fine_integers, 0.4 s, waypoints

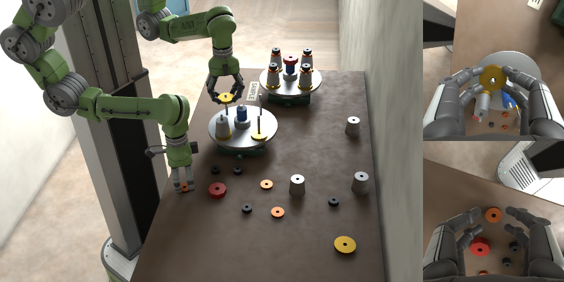R 309 -99 31, 0 0 -100, -75 66 0, 42, tips 18 -29 146, 18 29 146, -18 28 146, -18 -29 146. L 234 194 135, 0 0 -100, 67 74 0, 29, tips 19 21 146, 18 -24 146, -18 -25 146, -18 22 146. Base. Camera 1071 -732 960, -55 55 -63, 75 65 -8
30936,-9898,3096,-12984,28588,-72,4228,1811,-2899,14619,1842,2930,14648,-1842,2837,14593,-1842,-2903,14623,23355,19394,13479,-11354,-29275,-2,2947,1915,2142,14577,1842,-2405,14561,-1842,-2473,14553,-1842,2219,14574,0,0,0

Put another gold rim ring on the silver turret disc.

30927,-9891,3097,-12989,28600,-80,4277,1823,-2968,14615,1842,2961,14643,-1842,2846,14587,-1842,-2995,14615,23365,19458,8354,-11377,-29274,-13,1479,1870,1250,14269,1842,-948,14128,-1842,-1041,14129,-1842,765,14126,-7,-11,1
